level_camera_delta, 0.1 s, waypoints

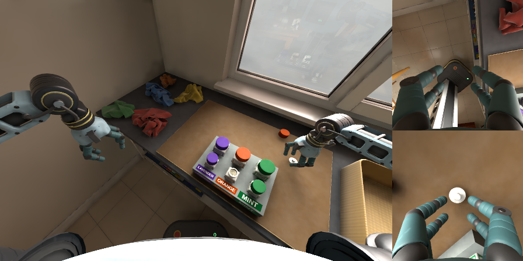R 432 532 271, 0 100 0, 7 0 -100, 36, tips 19 -26 131, 19 26 131, -19 26 131, -19 -26 131. L -297 387 235, 0 100 0, 73 -1 68, 51, tips 19 34 131, 19 -34 131, -19 -34 131, -19 34 131. Base. Head 0 51. Camera 580, 0 78 63, 100 0 0

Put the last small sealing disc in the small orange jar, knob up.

R499512500499500500491t500505500i500496500m500496500r500504500 L500500500500502500501t500500500i500500500m500500500r500500500 B500500500 E498500
